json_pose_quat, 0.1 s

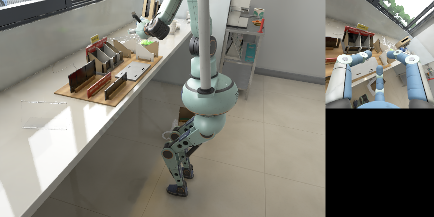R 297 164 1175, 70 -66 -25, -65 -74 14, 40, tips 0 -30 146, 24 14 146, -24 14 146. Base. Camera -254 1450 1544, 25 -82 -52, -95 -32 5
{"arm": {"position": [0.297, 0.164, 1.175], "rotation": [0.268, 0.755, -0.236, 0.550], "gripper": 0.040, "thumb": [0.000, -0.030, 0.146], "index": [0.024, 0.014, 0.146], "middle": [-0.024, 0.014, 0.146]}, "base": [0.000, 0.000, 0.000]}

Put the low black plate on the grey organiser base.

{"arm": {"position": [0.292, 0.157, 1.148], "rotation": [0.262, 0.757, -0.386, 0.458], "gripper": 0.046, "thumb": [0.000, -0.031, 0.146], "index": [0.027, 0.015, 0.146], "middle": [-0.027, 0.015, 0.146]}}
